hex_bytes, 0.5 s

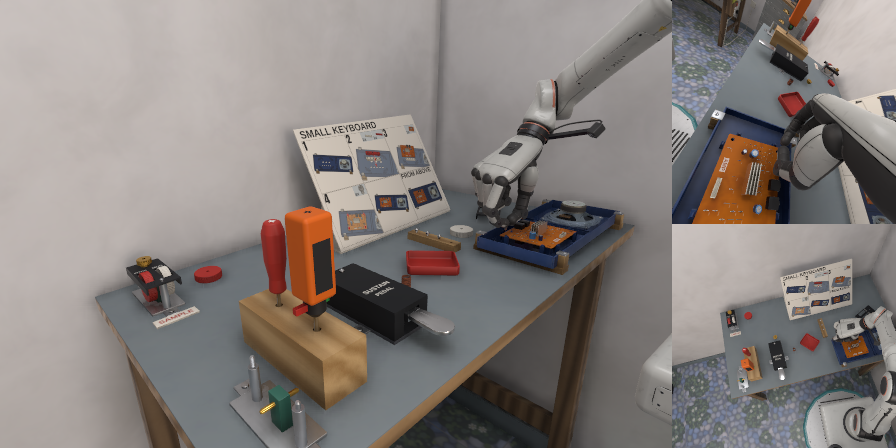R 355 313 834, 0 100 -1, -90 -1 -44, 0, tips 24 53 155, 26 77 156, 9 64 89, -15 61 79, -31 59 73. Camera 364, -1 33 94, 100 4 0

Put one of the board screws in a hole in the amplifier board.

8027F9856800800800FFF800800800800800800800800800800800800800800800
